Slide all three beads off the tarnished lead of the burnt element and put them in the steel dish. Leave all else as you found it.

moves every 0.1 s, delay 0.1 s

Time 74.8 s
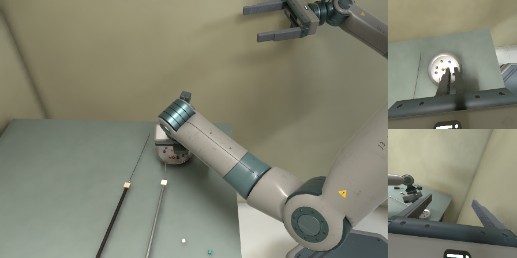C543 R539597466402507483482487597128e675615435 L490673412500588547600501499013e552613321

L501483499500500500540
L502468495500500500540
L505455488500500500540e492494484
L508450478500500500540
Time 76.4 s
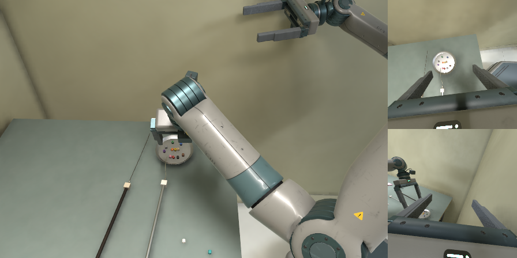C543 R539597466402507483482487597128e675615435 L494650400500588547600501499128e551610308

hold
hold
hold
hold
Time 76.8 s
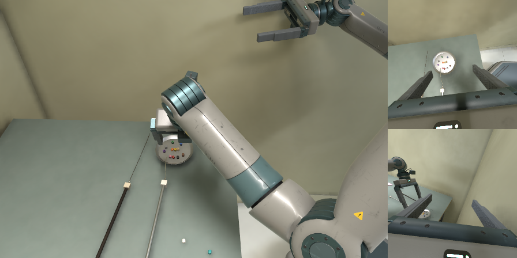C543 R539597466402507483482487597128e675615435 L494650400500588547600501499128e551610308

hold
hold
hold
hold
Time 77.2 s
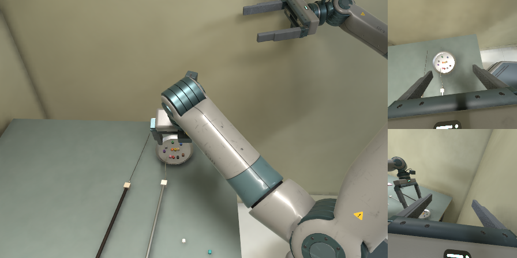C543 R539597466402507483482487597128e675615435 L494650400500588547600501499128e551610308

hold
hold
hold
hold
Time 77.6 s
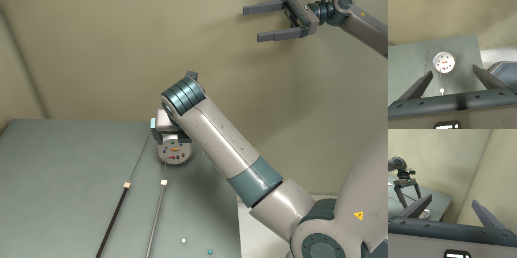C543 R539597466402507483482487597128e675615435 L494650400500588547600501499128e551610308

hold
hold
hold
hold
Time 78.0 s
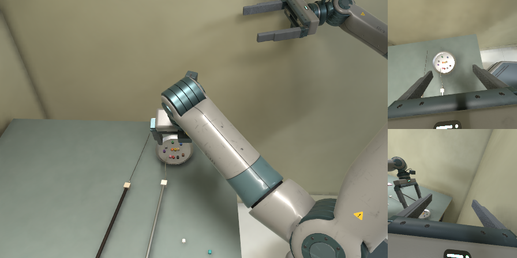C543 R539597466402507483482487597128e675615435 L494650400500588547600501499128e551610308

hold
hold
hold
hold
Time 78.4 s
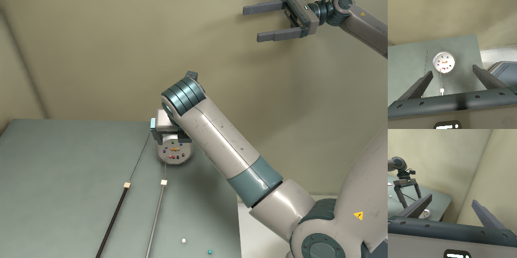C543 R539597466402507483482487597128e675615435 L494650400500588547600501499128e551610308

hold
hold
hold
hold
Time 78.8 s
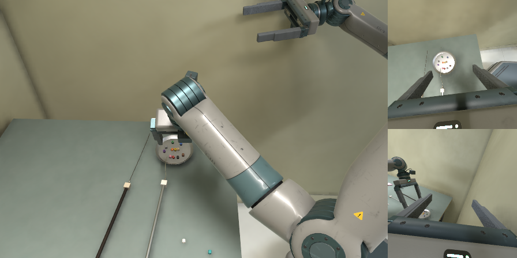C543 R539597466402507483482487597128e675615435 L494650400500588547600501499128e551610308

hold
hold
hold
hold
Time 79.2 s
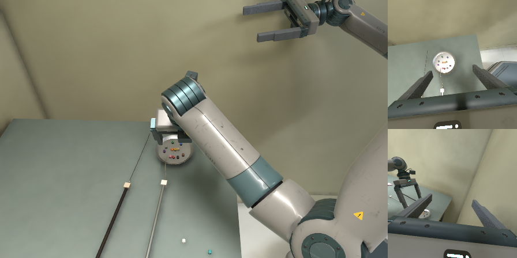C543 R539597466402507483482487597128e675615435 L494650400500588547600501499128e551610308

hold
hold
hold
hold
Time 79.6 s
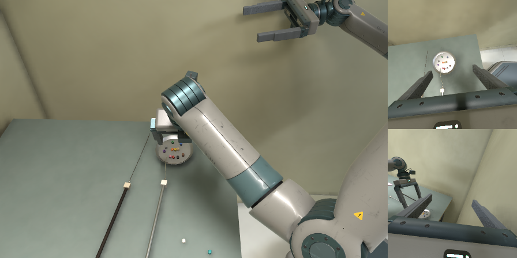C543 R539597466402507483482487597128e675615435 L494650400500588547600501499128e551610308

hold
hold
hold
hold
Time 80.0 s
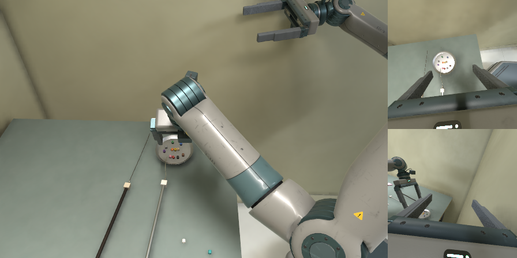C543 R539597466402507483482487597128e675615435 L494650400500588547600501499128e551610308

done
